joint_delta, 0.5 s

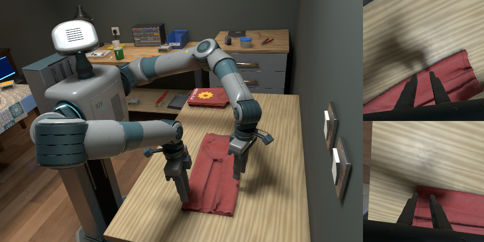R joints 120 35 -125 125 -85 61 72, 514 -169 860, 10 2 -99, -18 98 0, 32. L joints 108 3 -120 69 -56 75 41, 667 -21 870, -10 0 -99, -23 -97 2, 33. Torso joints 589. Base. Camera 846 -793 1572, -39 77 -51, 91 39 -10

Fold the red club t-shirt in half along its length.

R500500500500501500499500 L492436489432537497652500 B500500500
